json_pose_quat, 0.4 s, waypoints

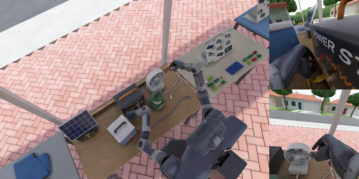R 580 -365 370, 43 40 -80, 87 -43 25, 0, tips 15 35 125, 16 58 125, 6 43 74, -10 40 66, -22 39 60. L 665 135 36, 55 12 -83, -20 -94 -27, 0, tips 13 -37 106, 18 -57 109, 6 -46 63, -10 -43 56, -22 -42 50. Base. Camera 122 294 1426, 43 -25 -87, -67 -74 -13
{"right": {"position": [0.580, -0.365, 0.370], "rotation": [0.049, -0.788, -0.530, -0.309], "gripper": 0.000, "thumb": [0.015, 0.035, 0.125], "index": [0.016, 0.058, 0.125], "middle": [0.006, 0.043, 0.074], "ring": [-0.010, 0.040, 0.066], "little": [-0.022, 0.039, 0.060]}, "left": {"position": [0.665, 0.135, 0.036], "rotation": [0.101, -0.947, 0.136, -0.275], "gripper": 0.000, "thumb": [0.013, -0.037, 0.106], "index": [0.018, -0.057, 0.109], "middle": [0.006, -0.046, 0.063], "ring": [-0.010, -0.043, 0.056], "little": [-0.022, -0.042, 0.050]}, "base": [0.000, 0.000, 0.000]}

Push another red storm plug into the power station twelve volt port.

{"right": {"position": [0.580, -0.366, 0.369], "rotation": [0.048, -0.789, -0.530, -0.307], "gripper": 0.001, "little": [-0.021, 0.039, 0.060]}, "left": {"position": [0.670, 0.127, 0.035], "rotation": [-0.028, -0.955, 0.105, -0.276], "gripper": 0.001, "thumb": [0.020, -0.060, 0.091], "index": [0.024, -0.034, 0.091], "middle": [0.006, -0.045, 0.062], "ring": [-0.011, -0.044, 0.055], "little": [-0.021, -0.041, 0.052]}}
